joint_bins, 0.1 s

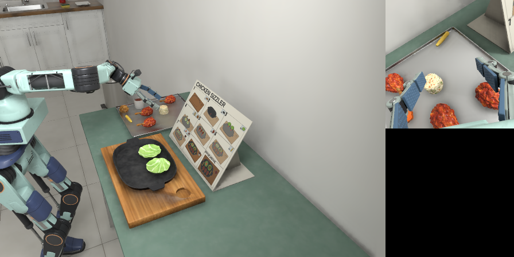R joints 19 82 76 113 -139 85 -74, 613 238 100, 78 -5 -63, -6 -100 1, 103. Torso joints 403. Base. Camera 697 -1159 807, 6 85 -53, 100 -7 -1

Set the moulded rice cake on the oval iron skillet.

121 132 126 122 124 126 126 190 131 128 128 128
